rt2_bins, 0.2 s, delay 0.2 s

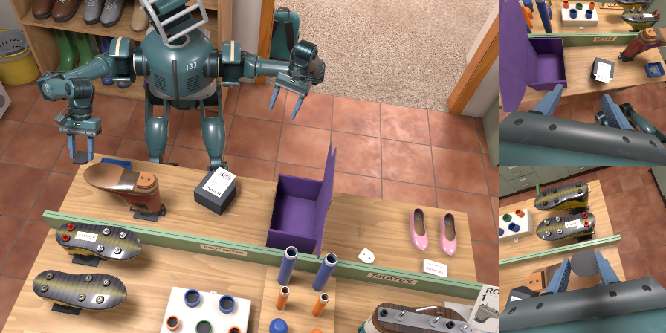R 582 -244 334, 54 -7 -84, -15 -99 -1, 46. L 388 387 350, 54 -31 -78, -50 -87 0, 72. Base. Camera 1416 205 1456, -58 5 -81, 1 100 5

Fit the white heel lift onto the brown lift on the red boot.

0 128 128 128 128 128 128 170 128 128 128 128 128 128 87 137 150 128
